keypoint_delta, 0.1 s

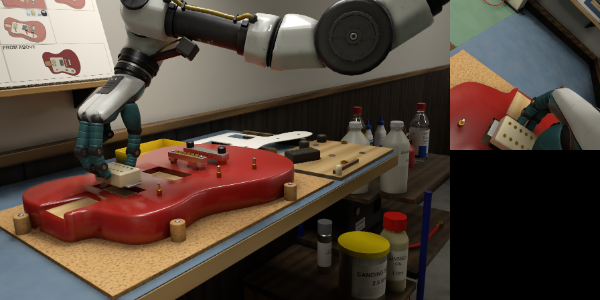R -173 171 625, 1 100 0, -67 1 -74, 33, tips 15 23 124, 23 70 126, 6 70 125, -11 42 56, -22 42 51. Base. Camera 258, -1 24 97, 100 4 0

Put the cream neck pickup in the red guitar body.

R500505499491500490511500512t502523494i499487497m500489496r500500500l500500500 B500500500
